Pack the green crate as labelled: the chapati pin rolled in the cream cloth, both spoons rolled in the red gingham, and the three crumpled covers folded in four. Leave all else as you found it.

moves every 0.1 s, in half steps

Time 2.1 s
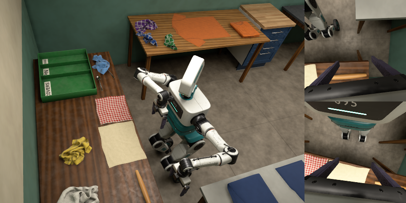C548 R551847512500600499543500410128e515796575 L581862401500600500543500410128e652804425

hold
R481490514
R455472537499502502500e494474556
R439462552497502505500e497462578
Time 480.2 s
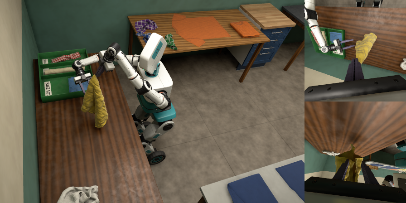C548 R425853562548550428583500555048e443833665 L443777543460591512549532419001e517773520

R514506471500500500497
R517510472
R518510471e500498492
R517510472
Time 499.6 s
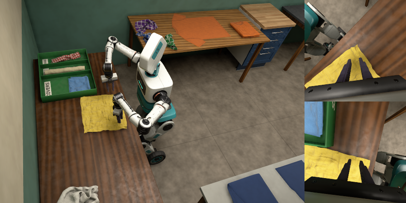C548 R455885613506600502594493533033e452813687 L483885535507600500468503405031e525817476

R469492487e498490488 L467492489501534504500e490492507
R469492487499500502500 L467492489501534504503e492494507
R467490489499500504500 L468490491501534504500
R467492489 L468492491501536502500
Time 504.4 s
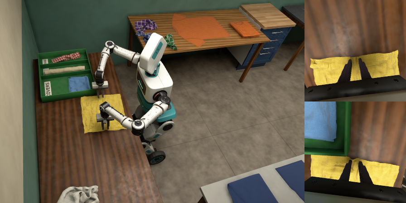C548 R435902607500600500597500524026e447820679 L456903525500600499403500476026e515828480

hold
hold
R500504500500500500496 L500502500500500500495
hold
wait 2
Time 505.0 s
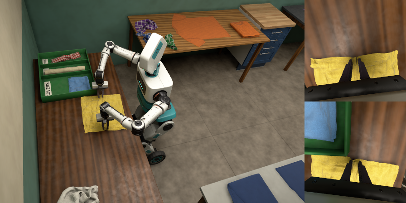C548 R435902606500600500597500524022e447820679 L456903525500600499403500476021e515828480

R501504502500500500495 L499502498500500500496
hold
hold
hold
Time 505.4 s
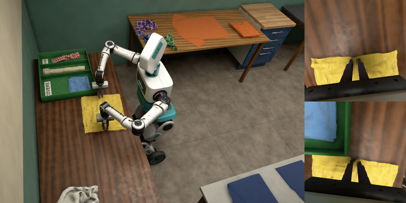C548 R435902607499600500597501524017e447820679 L456903525500600499403500476017e515828480

R500504500501500498495 L500502500500500500495
hold
R500504500500500500500
hold
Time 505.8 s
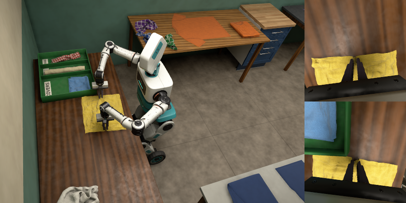C548 R435902607500600500597500524012e447820679 L456903525500600499403500476012e515828480

R501504502500500500497 L500502500502500499497
L500502500502500499497
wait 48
R500504500500500500497 L500502500500500500497
hold
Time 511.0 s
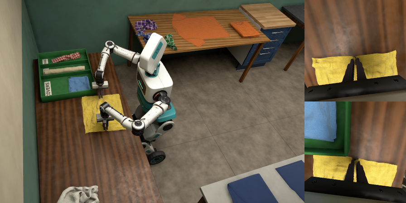C548 R435902607499600500597501524008e447820679 L456903525500600500403500476009e516828480

hold
R501504502499500498505
L498502499500500500504
hold
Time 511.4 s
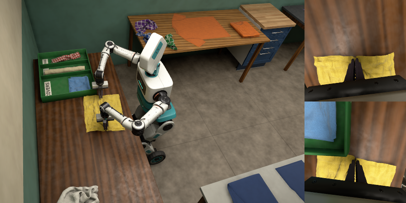C548 R435902607500600499597500524005e447820680 L456903525500600500403500476003e516828480

L500502500
R500504500502500499495 L500502500500500500495
hold
hold
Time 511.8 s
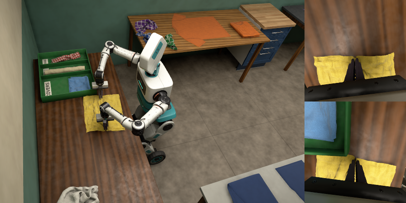C548 R435902607500600500597500524004e447820679 L456903525500600500403500476003e516828480

hold
hold
hold
hold
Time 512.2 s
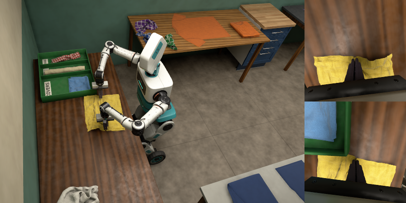C548 R435902607500600500597500524002e447820679 L456903525500600500403500476002e516828480

hold
hold
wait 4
R499488498499500502500 L501484498499498502500
R496470495499498502500 L500466494
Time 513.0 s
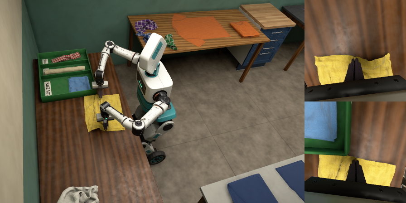C548 R435900606499600499597501524002e447819679 L456900525499600499403499475002e516827480

R496460493499498504500 L500456494499498504500
R495458491499498504500 L502458493499498504500
R495458491499498504500 L502458493499498504500
R493458492499496504500 L500458494497496505500
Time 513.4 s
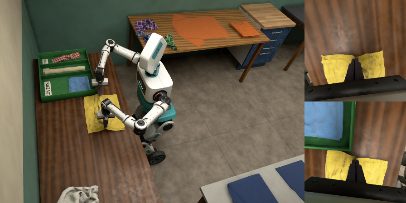C548 R434891604495600499596505526002e448816679 L456891523495600499404495474002e519824478

R481456487497494505500 L499456490497494505500
R469456480498492507500e502476487 L496454487498492507500
R465454475499490509500 L493454485498490507500
R463454476497488509500 L493454485496488507500e510474499
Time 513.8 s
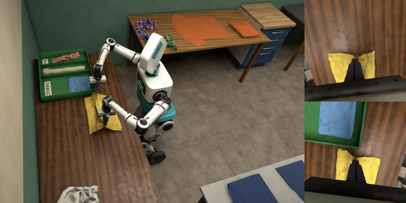C548 R427881600490599497594510533002e448811676 L455880520490599496406489467002e521820477

R463454476497488509500 L493454485497488509500e512474498
R463454476497490509500 L493454485497490509500e512478498
R465452473497490509500 L493454485496490507500
R463454476497488509500 L494454487496488507500
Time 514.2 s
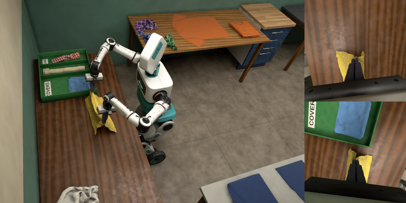C548 R419870594484599493590517540002e449808672 L454870517484598492410482460002e524814477

R463454476495488510500 L494454487496488507500
R463456474495490510500 L493456485496490507500
R457468469497490509500 L487466483496490507500
R452480465496490507500e497494470 L479478479496488507500
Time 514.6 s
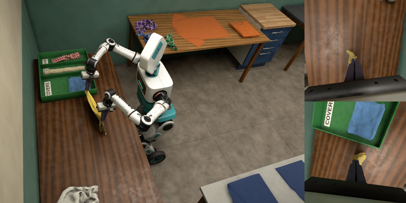C548 R410862588479597489585524547002e448805667 L451861514479597488415476453002e525811478

R450486465496490507500e496496468 L477486480496490507500
R450484465494488508500e496500468 L477486480494490508500
R451484463494488508500 L477484480494488508500
R451484463495490510500 L477484480496488507500
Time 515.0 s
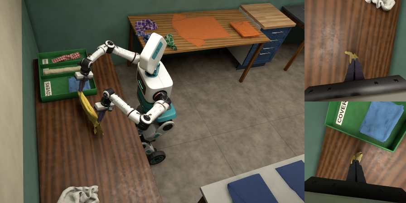C548 R399858580475595483579530553002e448805659 L446858509475595483421469447002e524809479

R451484463495490510500 L478486482496490507500
R451486463494490508500 L478486482494490508500
R451486463496490507500 L477484480494490508500
R454484466496490507500 L480484481495490506500
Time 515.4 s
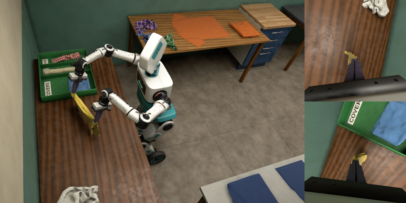C548 R388855572472594478573535558002e447807650 L441855505471593477427463442002e522808480

R473490479 L488492489497494503500
R491496492497498503500 L495498497
hold
R501500502
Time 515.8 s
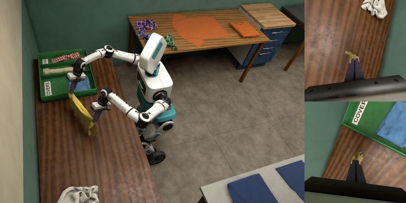C548 R386854570471593476572538559002e447808647 L440854504471592476428462442002e522808481

hold
hold
hold
hold
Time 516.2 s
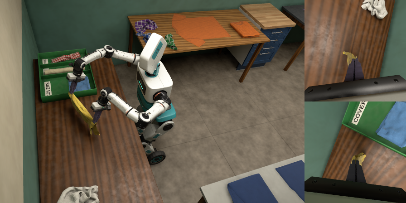C548 R386854570471593476572538559002e447808647 L440854504471593476428462442002e522808481

hold
hold
hold
hold
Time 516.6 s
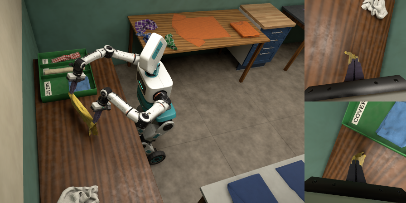C548 R386854570471593476572538559002e447808647 L440854504471593476428462442002e522808481

hold
hold
hold
hold
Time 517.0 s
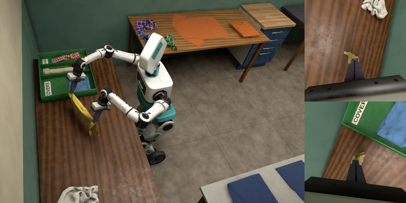C548 R386854570471593476572538559002e447808647 L440854504471593476428462442002e522808481

hold
hold
hold
hold
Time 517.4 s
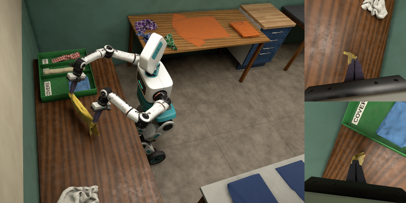C548 R386854570471593476572538559002e447808647 L440854504471593476428462442002e522808481

hold
hold
hold
hold
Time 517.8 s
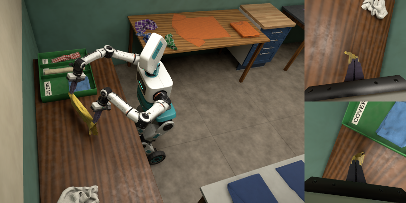C548 R386854570471593476572538559002e447808647 L440854504471593476428462442002e522808481

hold
hold
hold
hold
R500502500 L500502500
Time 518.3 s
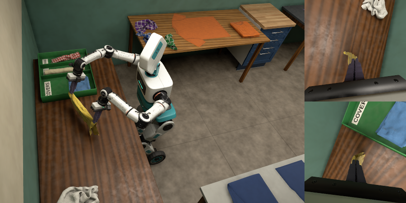C548 R386854570471593476572538559002e447808647 L440854504471593476428462442002e522808481

R500516500499500502500 L500516500499500502500
R500530500497500505500e496506520 L500530500497500505500e506506494
R500538500495500506500e493510525 L500536500495498506500
R501536502495500504500e493514525 L502534501495500506500
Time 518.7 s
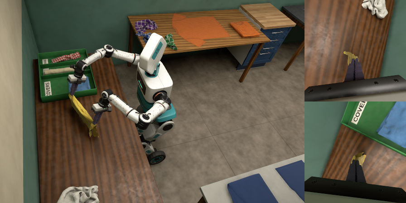C548 R386860570468591474571541558002e446809651 L440859504468591474430459442002e523809480

R509534508 L509534508
R517528514 L517530514
R520526517 L520526517
R520526517 L522526516
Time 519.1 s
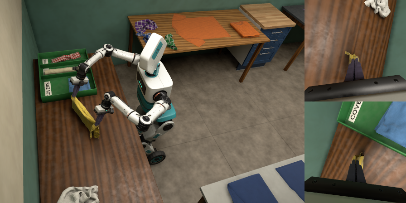C548 R389867572467591473570542557002e445812657 L443866506467590473430457443002e524812478

R525528520 L525528520
R528528523 L528528523
R530530524 L530528524
R531530526 L530530524
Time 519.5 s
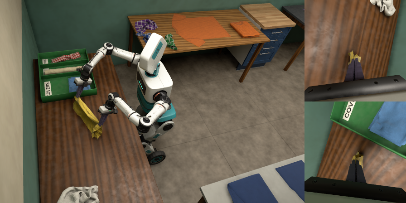C548 R395873577467591473570542557002e445814665 L449873511467590473430457443002e525814477

R531530526 L530530524
R528528525e506500532 L530528524
R530528524 L530528524
R530528524 L530528524
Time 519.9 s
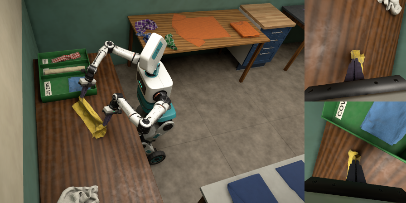C548 R402879583467591473570543557002e447815673 L456879517467590473430457443002e525816476

R528528525 L528528525
R528528525 L528528525e494502502
R530526524 L530528524
R530526524 L528526525
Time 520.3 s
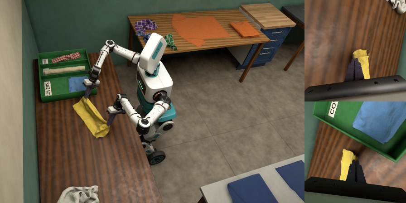C548 R409886588467591473570542557002e448817679 L463885522467590473430457443002e524818476

R528528523 L528528525
R528528523 L528526523
R528526525 L530526522
R528524525 L530526522
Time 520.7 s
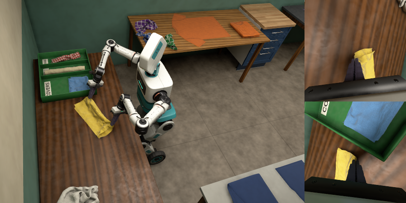C548 R415892594467591473570542557002e449820685 L469891527467590473430457443002e521820477

R525520520 L525520520
R522516516 L520516517
R520514517 L519514515
R518514518 L520512517
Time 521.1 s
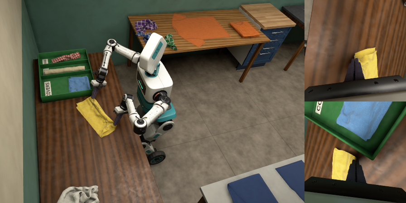C548 R420895598467591473570542557002e451822689 L474895531467590473430457443002e518822479

R519514515 L520512517
R519512515 L519512515
R519512515e508498512 L519512515e486500508
R519512515 L517512516
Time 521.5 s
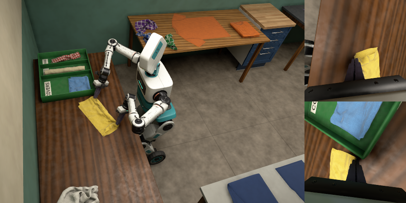C548 R425899601467591473570542557002e453822693 L479898535467590473430457443002e515823481

R511506509 L511508509
hold
hold
hold
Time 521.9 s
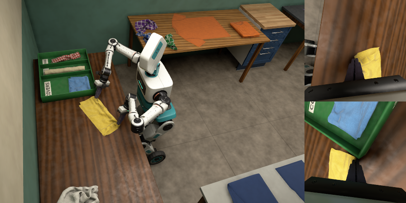C548 R426899602468591473570542557002e453823694 L480899536467590473430457443002e514824482

R503504503505500496510 L504502505505500494510
R511504507508500491518 L507504510508500491518
R518498511509500489500 L514500512509500489500
R522490516510500486519 L520490517510500486508
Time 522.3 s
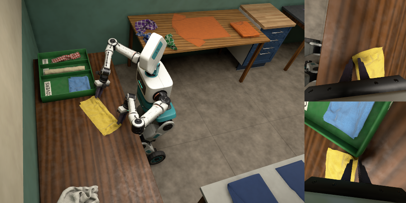C548 R429899604474594479573534560023e452822692 L483899539474594478427466441022e515824481

R517478514510500486500 L517476516511500488500
R511466509509500489503 L511468509509498489503
R511464507509500489500 L508464506507500489500
R506466506508500491500 L508466506507500489500
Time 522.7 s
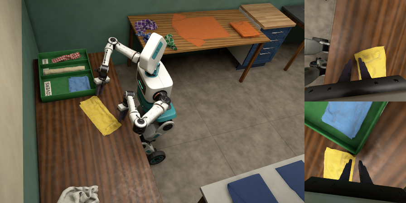C548 R432892607482597485575523562026e452818691 L485892541482597485425477438025e518821479

R505480503505500494500 L506480505
R502492499 L502494501
hold
L500500500502500499500
